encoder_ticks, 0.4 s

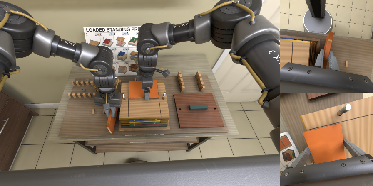R joints 92 4 -114 86 -67 4 84, 520 -57 151, 0 -1 -100, -100 3 0, 110. L joints 93 10 -125 102 -59 14 -9, 401 120 116, -30 5 -95, 15 99 0, 17. Torso joints 859. Base. Camera 120 -4 722, 55 -3 -84, -6 -100 0
3096,2098,756,3029,1284,2090,3001,110,3102,2157,627,3203,1382,2205,1950,17,859,0,0,2048

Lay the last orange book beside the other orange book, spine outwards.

3118,2107,770,3049,1268,2102,3010,110,3102,2157,627,3203,1382,2204,1949,7,859,0,0,2048
